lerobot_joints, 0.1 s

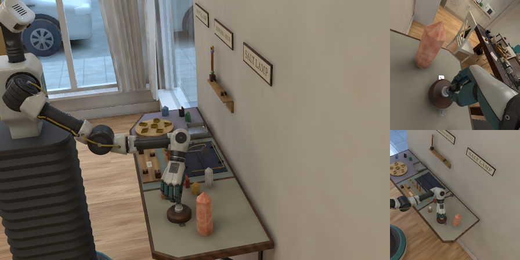R joints 48 8 42 -29 -103 109, 532 -413 84, 0 1 -100, -49 -87 -1, 14, tips 16 34 124, 21 66 125, 4 61 126, -13 58 122, -28 59 109. Torso joints 445. Base. Camera 347 -1784 1049, 17 88 -44, 98 -21 -4
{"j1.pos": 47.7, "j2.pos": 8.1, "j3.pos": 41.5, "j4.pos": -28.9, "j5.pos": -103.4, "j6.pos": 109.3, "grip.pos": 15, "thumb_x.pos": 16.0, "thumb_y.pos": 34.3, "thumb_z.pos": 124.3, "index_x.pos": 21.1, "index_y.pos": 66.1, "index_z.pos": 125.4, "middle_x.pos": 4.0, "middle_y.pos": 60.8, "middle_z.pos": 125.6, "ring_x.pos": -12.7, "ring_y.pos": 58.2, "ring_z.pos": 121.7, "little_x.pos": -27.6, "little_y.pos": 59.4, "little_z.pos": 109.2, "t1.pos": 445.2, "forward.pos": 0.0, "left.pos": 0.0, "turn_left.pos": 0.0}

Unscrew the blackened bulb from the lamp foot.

{"j1.pos": 37.6, "j2.pos": 8.7, "j3.pos": 59.1, "j4.pos": -30.5, "j5.pos": -97.4, "j6.pos": 88.7, "grip.pos": 0, "thumb_x.pos": 18.0, "thumb_y.pos": 59.9, "thumb_z.pos": 113.1, "index_x.pos": 20.0, "index_y.pos": 52.0, "index_z.pos": 121.1, "middle_x.pos": 4.2, "middle_y.pos": 53.2, "middle_z.pos": 121.9, "ring_x.pos": -12.9, "ring_y.pos": 58.7, "ring_z.pos": 121.7, "little_x.pos": -27.4, "little_y.pos": 60.8, "little_z.pos": 109.2, "t1.pos": 445.2, "forward.pos": 0.0, "left.pos": 0.1, "turn_left.pos": 0.0}
